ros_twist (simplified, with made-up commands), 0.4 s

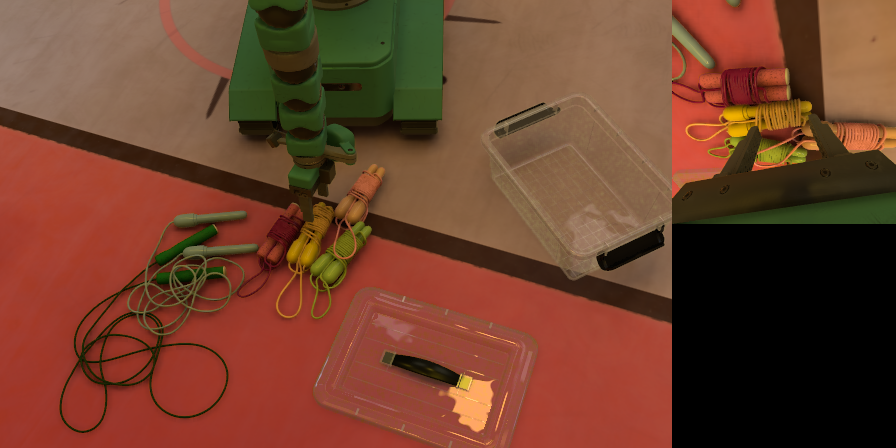R 480 -20 69, 14 -1 -99, -95 28 -14, 65. Camera 1453 232 1364, -58 -13 -81, -9 99 -10

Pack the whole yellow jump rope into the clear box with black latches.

twist: {linear: {x: -0.023, y: 0.009, z: -0.005}, angular: {x: 0.01, y: 0.11, z: 0.04}}
gripper: {position: 0.051}
